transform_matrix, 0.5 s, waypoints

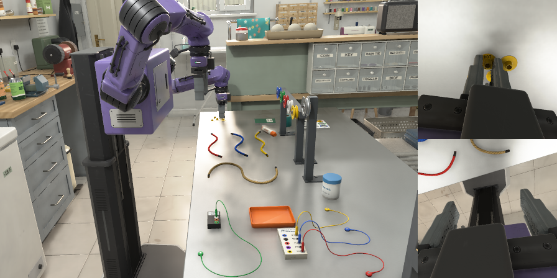R 283 -77 1078, 0 0 -100, 0 -100 0, 94. L 294 525 819, 0 1 -100, 20 -98 -1, 15. Base. Camera 452 -1243 1348, -12 93 -35, 99 11 -4
right matrix: 1.000 0.001 0.000 0.283 0.001 -1.000 0.002 -0.077 0.000 -0.002 -1.000 1.078; gripper: 0.094
left matrix: 0.979 0.202 -0.003 0.294 0.202 -0.979 0.007 0.525 -0.001 -0.007 -1.000 0.819; gripper: 0.015
base: 0.000 0.000 0.000

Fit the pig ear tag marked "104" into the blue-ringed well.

right matrix: 1.000 0.000 0.000 0.283 0.000 -1.000 0.002 -0.077 0.000 -0.002 -1.000 1.078
left matrix: 0.979 0.202 -0.002 0.298 0.202 -0.979 0.008 0.524 0.000 -0.009 -1.000 0.840; gripper: 0.000
